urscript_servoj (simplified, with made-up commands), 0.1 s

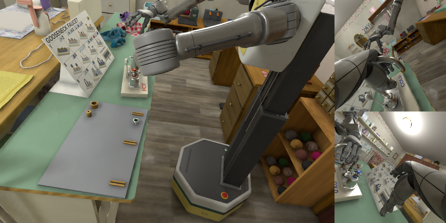R joints 58 66 -87 87 21 31 52, 697 -209 1032, 27 55 -79, 35 70 62, 104, tips 9 -10 133, 25 112 135, 6 113 135, -11 113 131. L joints 67 54 -97 114 18 -8 53, 554 10 979, 11 -33 -94, -28 89 -35, 29, tips 15 -28 134, 25 -73 136, 6 -73 135, -12 -73 131. Torso joints 816. Base. Camera 273 934 1479, 11 -75 -66, -96 -25 12
right: servoj([1.0201, 1.1438, -1.5139, 1.5109, 0.3617, 0.5466, 0.9081])
right: rq_move(0)
right: set_thumb([0.009, -0.010, 0.133])
right: set_index([0.025, 0.112, 0.135])
right: set_middle([0.006, 0.113, 0.135])
right: set_ring([-0.011, 0.113, 0.131])
left: servoj([1.1657, 0.9481, -1.6843, 1.9915, 0.3102, -0.1408, 0.9169])
left: rq_move(184)
left: set_thumb([0.015, -0.028, 0.134])
left: set_index([0.025, -0.073, 0.136])
left: set_middle([0.006, -0.073, 0.135])
left: set_ring([-0.012, -0.073, 0.131])
set_torso([0.816])
set_base([0.000, 0.000, 0.0000])

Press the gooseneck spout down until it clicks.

right: servoj([1.0229, 1.1435, -1.5158, 1.5087, 0.3614, 0.5480, 0.9108])
right: set_middle([0.007, 0.113, 0.135])
left: servoj([1.1962, 0.9528, -1.7017, 2.0005, 0.3323, -0.1414, 0.9261])
left: set_thumb([0.014, -0.027, 0.134])
left: set_middle([0.006, -0.072, 0.135])
set_torso([0.815])
set_base([0.000, 0.000, -0.0001])
